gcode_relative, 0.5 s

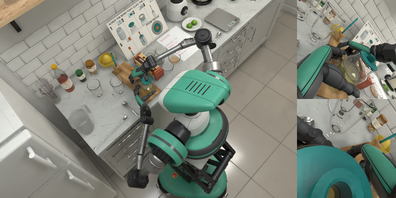R 526 -108 938, 1 0 -100, 85 52 1, 66, tips 15 6 124, 24 87 126, 6 87 126, -10 40 66, -21 39 59. L 422 -69 993, 21 -97 -8, -98 -21 1, 96, tips 15 12 123, 21 -106 124, 4 -106 125, -12 -107 122, -28 -104 102. Base. Camera -217 461 2229, 40 -33 -85, -78 -62 -12

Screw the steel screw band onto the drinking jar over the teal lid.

T1 G91 G1 X0.0 Y0.0 Z0.0 A0.0 B0.0 C0.0 S49.0
T1 M100 (thumb) 2.8 36.2 -8.7
T1 M100 (index) -1.6 -10.5 -1.6
T1 M100 (middle) -1.0 -16.0 -4.0
T1 M100 (ring) 0.1 -0.1 -4.3
T1 M100 (little) 0.3 0.0 -3.0
T2 G91 G1 X3.0 Y-17.1 Z-3.6
